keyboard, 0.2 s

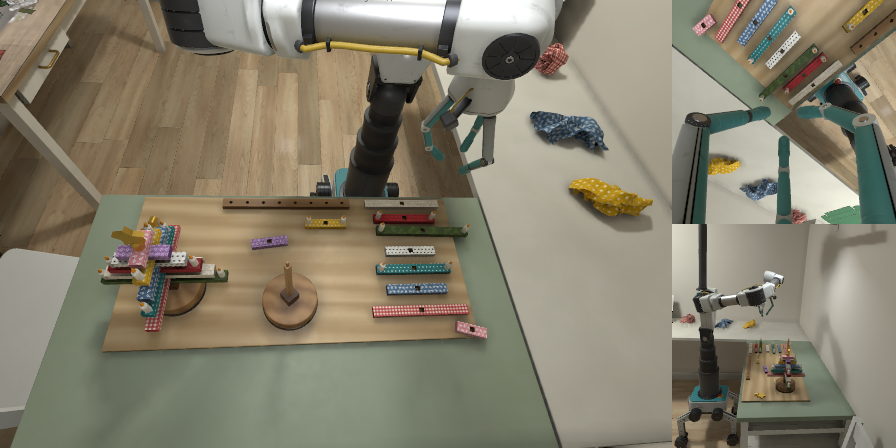R 256 433 411, 20 97 12, -32 -5 94, 39, tips 0 -26 200, 22 13 199, -23 13 199. Base. Camera 740, 8 85 51, 100 -9 0

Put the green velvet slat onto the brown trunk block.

> d1 w1 k2 e2 j4 x1
